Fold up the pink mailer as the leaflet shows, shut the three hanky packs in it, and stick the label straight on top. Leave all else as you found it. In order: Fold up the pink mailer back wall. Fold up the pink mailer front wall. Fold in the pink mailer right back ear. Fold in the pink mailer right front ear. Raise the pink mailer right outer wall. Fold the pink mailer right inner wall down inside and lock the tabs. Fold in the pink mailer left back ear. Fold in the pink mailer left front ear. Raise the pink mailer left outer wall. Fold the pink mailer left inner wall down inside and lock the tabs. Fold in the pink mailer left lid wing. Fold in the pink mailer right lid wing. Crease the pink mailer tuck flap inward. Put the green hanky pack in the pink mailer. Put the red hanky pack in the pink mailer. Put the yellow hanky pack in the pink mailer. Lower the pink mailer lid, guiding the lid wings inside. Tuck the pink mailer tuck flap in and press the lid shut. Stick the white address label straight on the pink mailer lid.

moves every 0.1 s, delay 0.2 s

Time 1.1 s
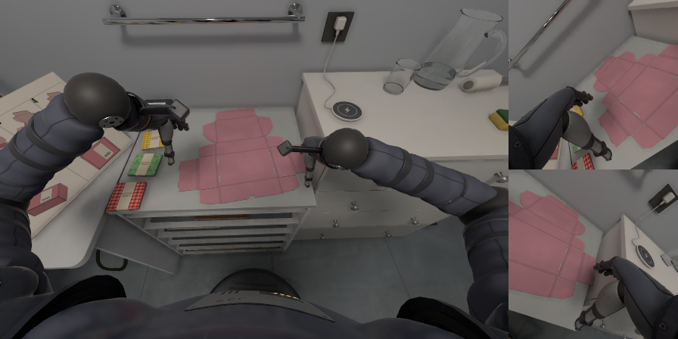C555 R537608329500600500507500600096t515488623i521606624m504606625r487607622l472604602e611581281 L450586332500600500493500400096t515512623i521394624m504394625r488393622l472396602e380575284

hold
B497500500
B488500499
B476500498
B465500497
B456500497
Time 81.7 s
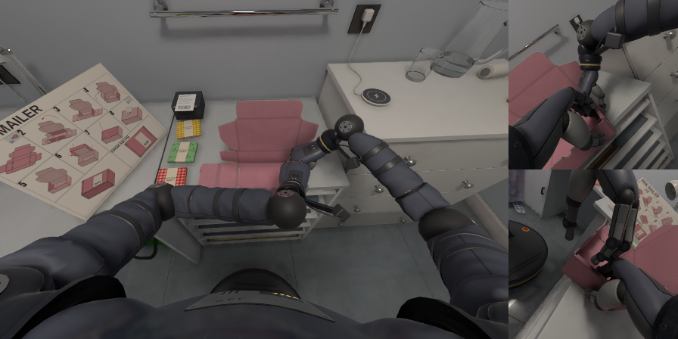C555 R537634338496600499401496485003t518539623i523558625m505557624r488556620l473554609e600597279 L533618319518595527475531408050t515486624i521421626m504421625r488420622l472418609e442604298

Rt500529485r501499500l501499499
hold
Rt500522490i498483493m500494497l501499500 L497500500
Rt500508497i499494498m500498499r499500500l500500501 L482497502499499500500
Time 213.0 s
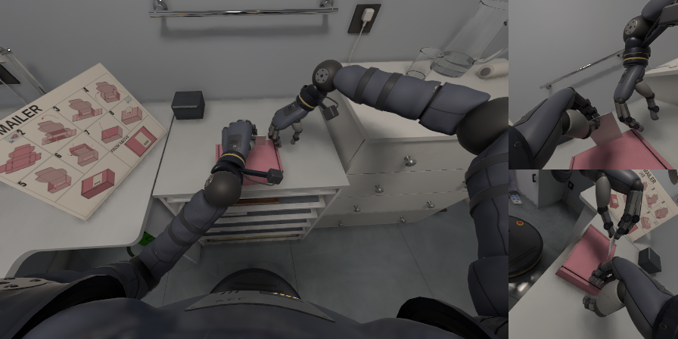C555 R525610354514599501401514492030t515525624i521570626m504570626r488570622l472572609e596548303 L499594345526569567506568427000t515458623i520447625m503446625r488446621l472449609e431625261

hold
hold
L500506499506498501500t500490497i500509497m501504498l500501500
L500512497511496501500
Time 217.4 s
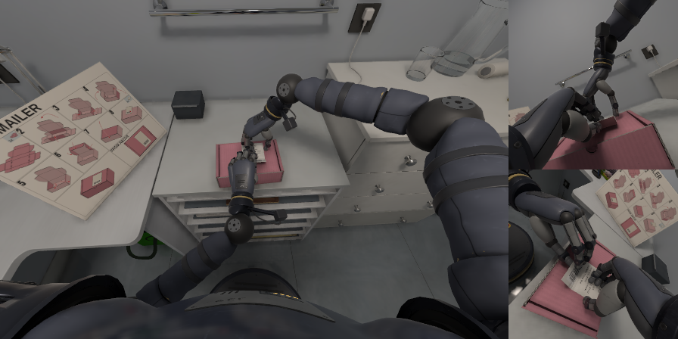C555 R503618355513599501401513493029t515525624i521567625m504569625r488570622l472572609e580553310 L499615339519552583515583446012t514468624i522441625m504440625r488440621l472442609e429628239

Ri500509502
L500500499
Ri500510502 L500500497t502499499
L501500496t502498499
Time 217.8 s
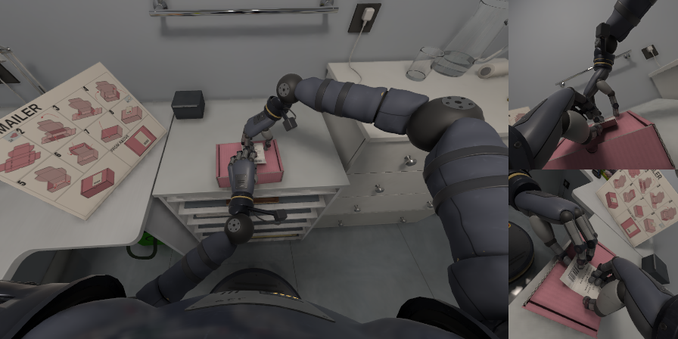C555 R503618355513599501401513493029t515525624i521567625m504570625r488570622l472572609e580553310 L499615339519552583515583446017t514471625i522439625m504438625r488438622l473436609e429628239

Ri500511502 L501500495t502497499
Ri499511502 L501499494t502496499
L501498493t502495499
Ri499511502 L501498493
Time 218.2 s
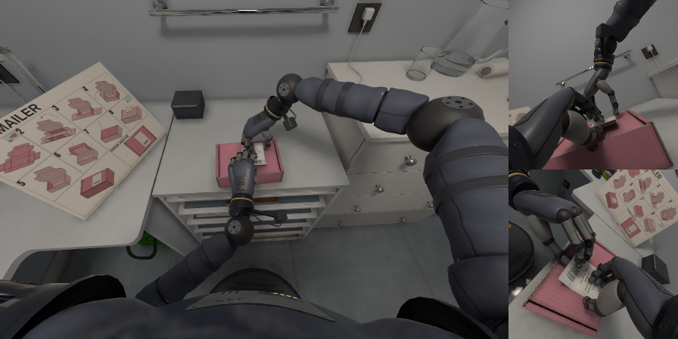C555 R503618355513599501401513493029t515525624i521568625m504570625r488570622l472572609e580553310 L499615337519552584515583446018t514471624i522439625m504438625r488438622l473436609e429628237

Ri499511501 L501499494t502496499
L500500495t500499500
L500501497
L500501497t499501501
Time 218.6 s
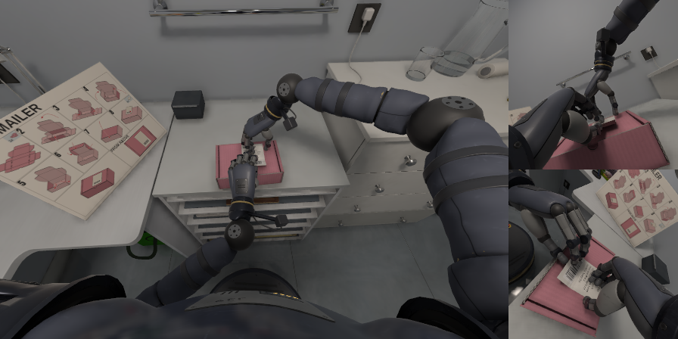C555 R503618355513599501401513493030t515525624i521569626m504570625r488570622l472572609e580553310 L499614335519551584515583446014t516467623i522439625m504438625r488438622l473436609e429628236

L500501497
hold
Ri500510502
hold
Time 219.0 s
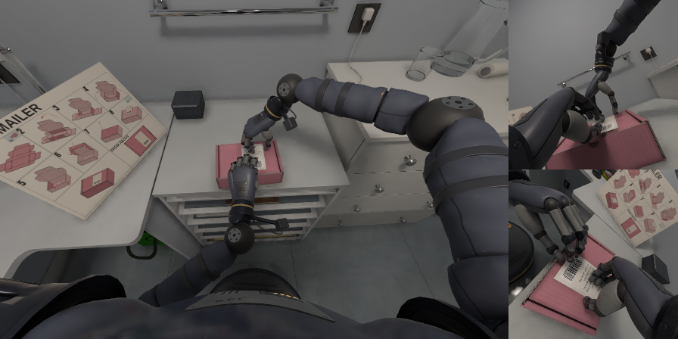C555 R504618355513599501401513493030t515525624i521569625m504570625r488570622l472572609e580553310 L499615333519552583515583445015t515468624i522439625m504438625r488438622l473436609e428628235

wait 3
L500501502
hold
L500501502
hold
hold
L502499485t500505500i499495500m500496500r499495500l500495500
R501506501 L502497468t500513500i499487500m500487500r500490500l500487500e494494477
R502498500 L490493461t500517500i500483500m500486500r500484500l499483500e482490472
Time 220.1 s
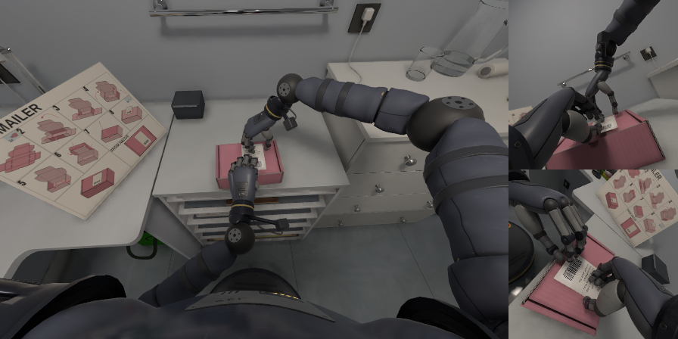C555 R503618355513599501401513493030t515525624i521569626m504570625r488570622l472572609e580553310 L500615332519552584515583446015t515468624i522439625m504438625r488438622l473436609e428628233

R501490498i500509501 L477491465m500487501r500486500l500488500
R501490485i500503500 L473491478m500493500l500494500
R503493470i500493499 L476491491
R506497464500499500500i500491498e522490492 L478491497
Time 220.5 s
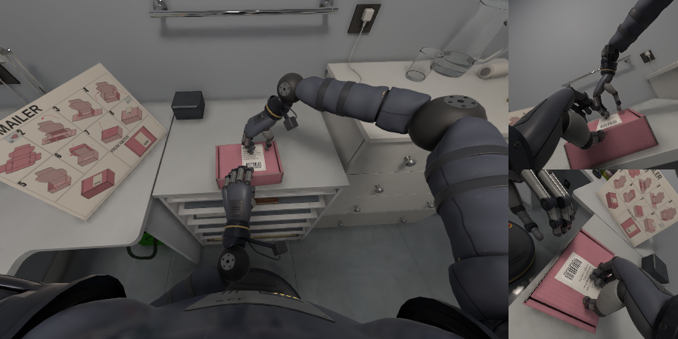C555 R504616353514599501401514493035t515525624i521579627m504570625r488570622l472572609e583551308 L494612316519552583514582445047t515484625i521422625m504423625r488422622l472419609e418624221

R506500466i500493499 L477491497
R503510480 L468488496
R500519493i500499500 L462487496
R499515499 L474491498
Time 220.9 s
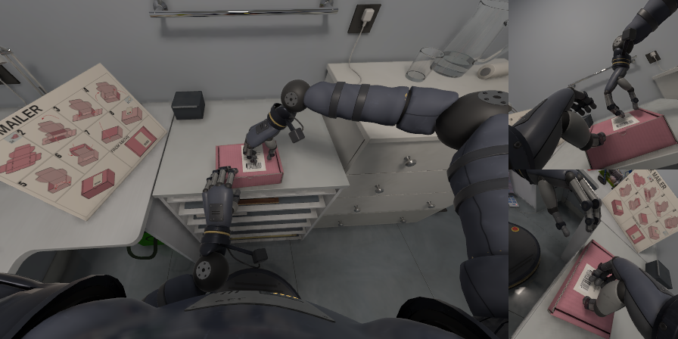C555 R506616339514599502401514492030t515525624i521570625m504570625r488570622l472572609e590549306 L483608315519552583515582445050t515486624i521421625m504421625r488420622l472418610e407619219

R500504500
R502495501 L500500500
R501486504
R497486520
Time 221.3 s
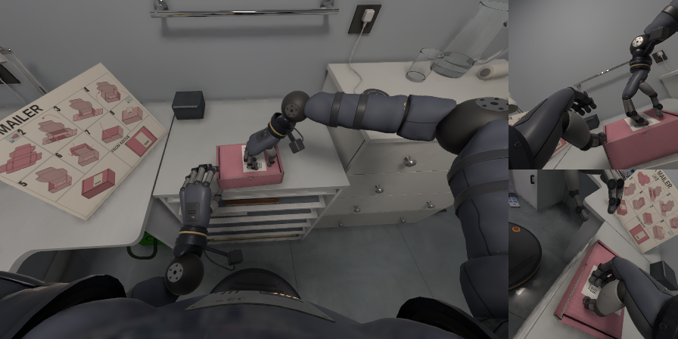C555 R506620339514599501401514492029t515525624i521569625m504569625r488570622l472572609e591550306 L474605314519552583515582445050t515486624i521421625m504421625r488420622l472418610e400615218

R495494537e477501510
R494498546e469504512
R495500544e468507511
R497511526e480510505
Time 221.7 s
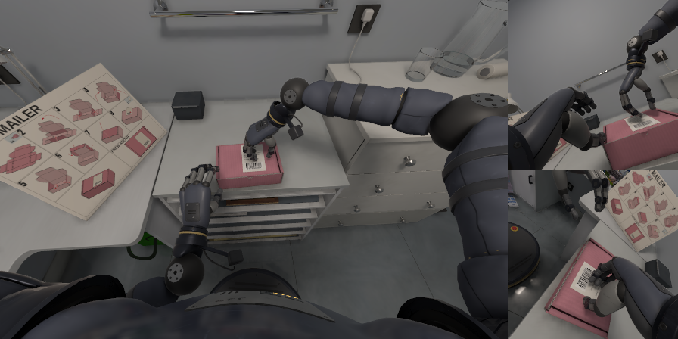C555 R505615350514599501401514492030t515525624i521569625m504569625r488570622l472572609e582550309 L474605314519552583515583445050t515486624i521421625m504421625r488420622l472418610e400615218

R499519508
R501514500
R502505499
R502492500
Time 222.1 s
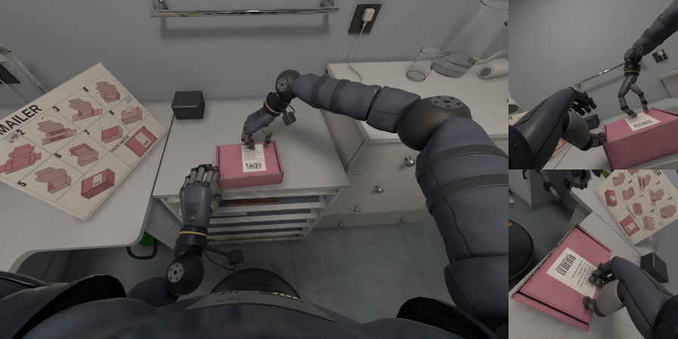C555 R503619359513599501401513492028t515525624i521568625m504568625r488570622l472572609e577554311 L474605314519552583515583445050t515486624i521421625m504421625r488420622l472418610e400615218

R504479499
R517474492
R533480484e536484489
R541484482 Le499500503
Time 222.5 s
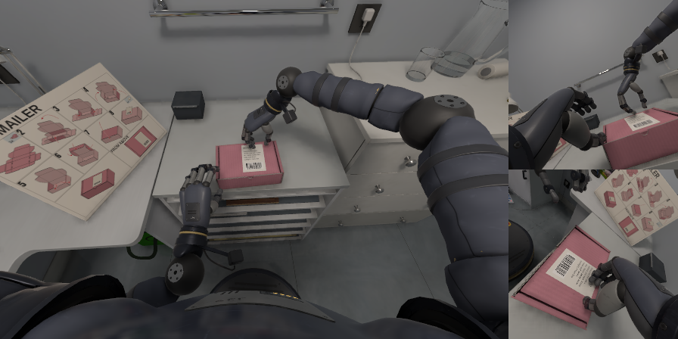C555 R505613358514599501401514492030t515525624i521569625m504569625r488570622l472572609e581550309 L474605314519552583515582445050t515486624i521421625m504421625r488420622l472418610e400615218

R542485482
R540485482
R537486483
R523491489
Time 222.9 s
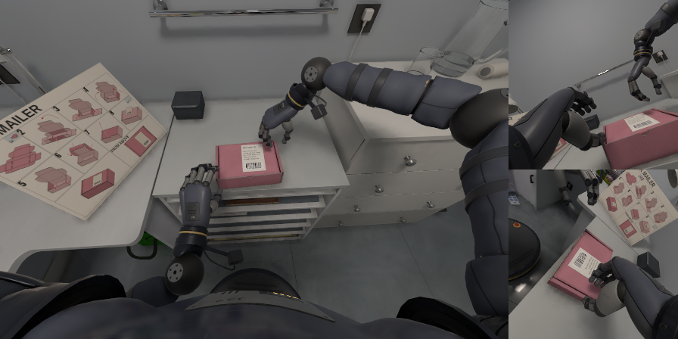C555 R522606351514599501401514492030t515525624i521569625m504570625r488570622l472572609e599545301 L474605314519552583515583445050t515486624i521421625m504421625r488420622l472418610e400615219

hold
hold
hold
hold
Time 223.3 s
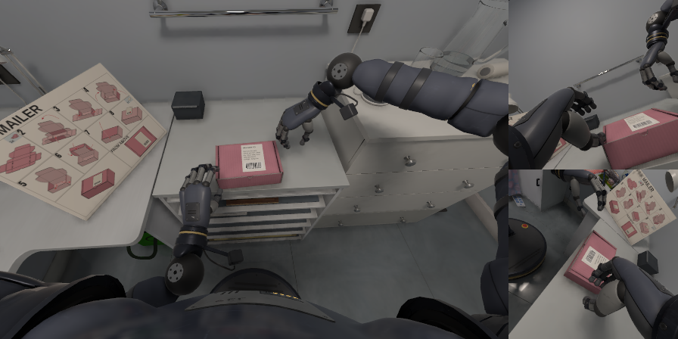C555 R530603347514599501401514492030t515525624i521569625m504570625r488570622l472572609e604544298 L474605314519552583514583445050t515486624i521421625m504421625r488420622l472418610e400615219

hold
R501500500 L501499499
R501500500 L501499498
hold
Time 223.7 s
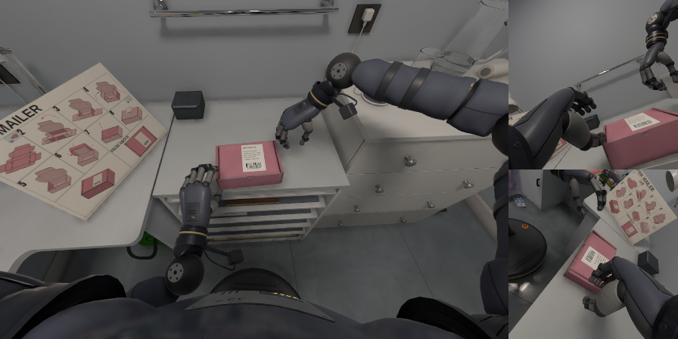C555 R530603347514599501401514492030t515525624i521569625m504570625r488570622l472572609e604544298 L474605314519552583515583445050t515486624i521421625m504421625r488420622l472418610e400615219

hold
hold
hold
hold
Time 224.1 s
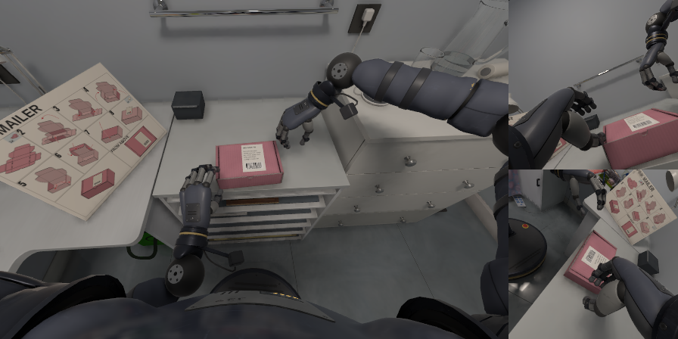C555 R531603347514599501401514492030t515525624i521569625m504570625r488570622l472572609e604544297 L474604313519552583515583445050t515486624i521421625m504421625r488420622l472418610e400615219

hold
hold
hold
hold
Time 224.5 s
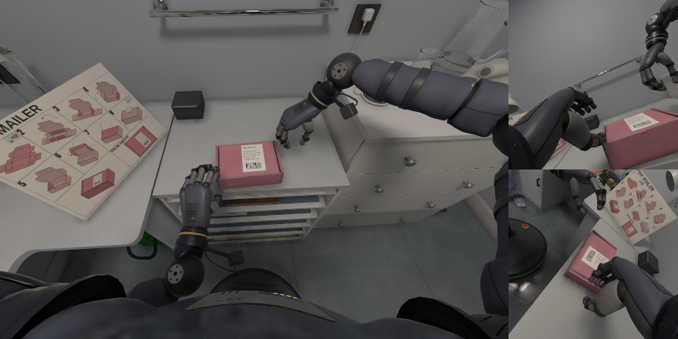C555 R531603347514599501401514492030t515525624i521569625m504570625r488570622l472572609e604544297 L474604313519552583515582445050t515486624i521421625m504421625r488420622l472418610e400615218

hold
hold
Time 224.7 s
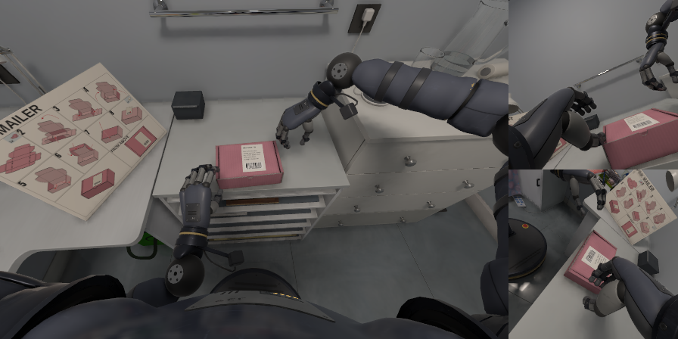C555 R531603347514599501401514492030t515525624i521569625m504570625r488570622l472572609e604544297 L474604313519552583515582445050t515486624i521421625m504421625r488420622l472418610e400615218

hold
hold
hold
hold
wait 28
done
